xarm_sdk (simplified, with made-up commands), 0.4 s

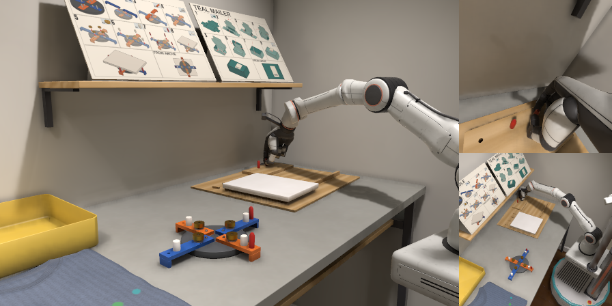R 929 -67 23, 12 22 -97, 87 -50 0, 0, tips 24 52 154, 26 79 157, 9 62 93, -14 58 84, -31 58 75. Base. Camera -278 972 358, 81 -56 -18, -57 -82 0
arm.set_servo_cartesian([929.3, -66.5, 22.9, -179.8, -14.7, 60.1])
arm.set_gripper_position(0)
arm.move_thumb(24.4, 51.9, 153.8)
arm.move_index(26.0, 78.8, 156.6)
arm.move_middle(9.4, 62.0, 93.2)
arm.move_ring(-13.9, 58.0, 83.6)
arm.move_little(-30.5, 58.0, 75.3)
base.move(0.0, 0.0, 0.0)

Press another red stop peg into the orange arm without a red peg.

arm.set_servo_cartesian([924.9, -59.1, 53.7, -179.7, -14.7, 61.6])
arm.move_thumb(28.3, 75.9, 141.1)
arm.move_index(31.3, 54.9, 141.1)
arm.move_middle(9.4, 62.9, 88.9)
arm.move_ring(-14.9, 60.3, 80.3)
arm.move_little(-30.6, 59.3, 72.3)
